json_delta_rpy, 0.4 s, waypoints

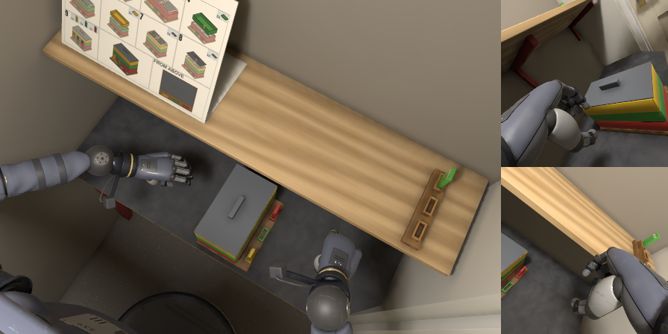R 461 -243 1143, 12 5 -99, 99 8 12, 27, tips 15 17 125, 15 76 125, 6 43 74, -10 40 66, -21 39 60. L 470 169 954, 22 -34 -91, -49 77 -41, 37, tips 15 -21 124, 21 -73 125, 4 -73 125, -13 -73 122, -28 -75 109. Base. Camera 226 -166 2115, 31 16 -94, 51 -86 3

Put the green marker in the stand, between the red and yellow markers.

{"right": {"position": {"x": 36.8, "y": -50.5, "z": 115.8}, "rotation": {"roll": -0.2, "pitch": -2.4, "yaw": -1.3}, "thumb": {"thumb_x": 0.1, "thumb_y": -0.1, "thumb_z": 0.0}, "index": {"index_x": 0.1, "index_y": 0.0, "index_z": 0.0}, "middle": {"middle_x": 0.0, "middle_y": 0.1, "middle_z": 0.1}, "ring": {"ring_x": -0.1, "ring_y": -0.6, "ring_z": -0.6}, "little": {"little_x": 0.2, "little_y": -0.2, "little_z": -0.7}}, "left": {"position": {"x": 0.0, "y": -0.1, "z": -0.2}, "thumb": {"thumb_x": 0.1, "thumb_y": 0.0, "thumb_z": 0.0}, "index": {"index_x": 0.0, "index_y": -0.1, "index_z": 0.0}, "middle": {"middle_x": 0.0, "middle_y": -0.1, "middle_z": 0.0}, "ring": {"ring_x": 0.0, "ring_y": 0.3, "ring_z": 0.0}, "little": {"little_x": 0.0, "little_y": -0.2, "little_z": 0.0}}, "base": {"forward": -0.1, "left": 0.0, "turn_left": 0.0}}
